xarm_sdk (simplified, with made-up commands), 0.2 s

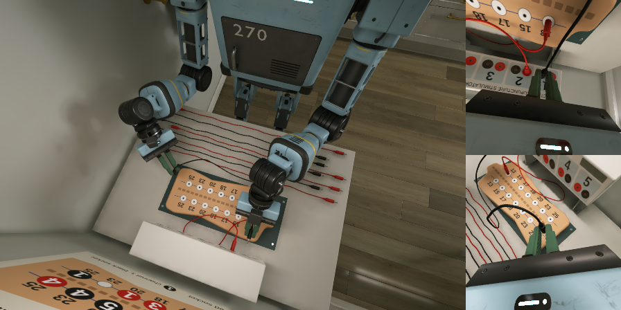R 467 -190 148, 48 52 -71, 84 -51 20, 10. L 570 103 132, 66 1 -75, -1 100 1, 10. Base. Camera 580 85 836, -30 -14 -94, -31 95 -5
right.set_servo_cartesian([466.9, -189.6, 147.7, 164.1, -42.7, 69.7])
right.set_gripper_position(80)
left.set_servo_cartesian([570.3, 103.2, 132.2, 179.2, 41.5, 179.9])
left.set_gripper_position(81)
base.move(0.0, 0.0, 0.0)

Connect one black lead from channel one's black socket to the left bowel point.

right.set_servo_cartesian([474.4, -167.0, 151.0, 176.1, -49.1, 57.5])
right.set_gripper_position(0)
left.set_servo_cartesian([584.5, 103.5, 116.2, 179.6, 41.6, 180.0])
left.set_gripper_position(0)
